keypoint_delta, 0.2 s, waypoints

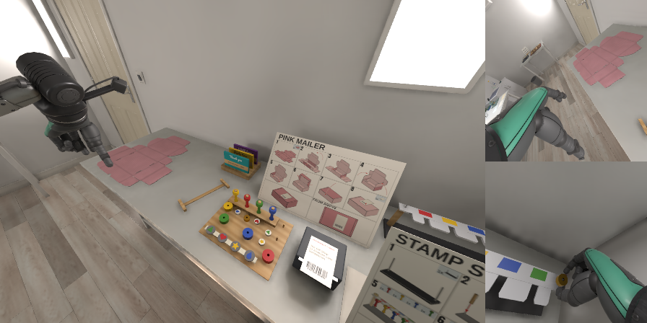R 771 438 219, 0 100 1, 71 -1 71, 19, tips 15 23 125, 15 70 126, 6 44 74, -10 40 66, -22 39 59. L -388 240 367, 0 100 1, 84 1 -55, 96, tips 15 12 123, 24 -106 124, 6 -107 125, -10 -40 66, -21 -39 59. Base. Head 9 31. Camera 568, -1 58 81, 100 1 0

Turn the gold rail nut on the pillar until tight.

R501500500497500495501500504t500500500i500500500m500500500r500500500l500500500 L500500500t501500500i500500500m499500500r500500500l500500500 B500500500 E500500
